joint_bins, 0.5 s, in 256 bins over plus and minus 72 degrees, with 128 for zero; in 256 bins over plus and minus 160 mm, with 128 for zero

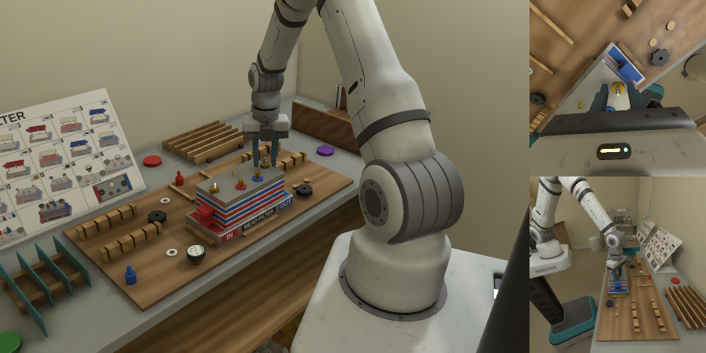R joints 47 41 103 0 36 16, 427 -396 139, 0 0 -100, -89 -45 0, 34. Torso joints 589. Base. Camera 55 580 703, 31 -81 -50, -93 -36 1

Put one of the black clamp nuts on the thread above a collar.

131 120 129 127 134 110 105 128 128 128 128
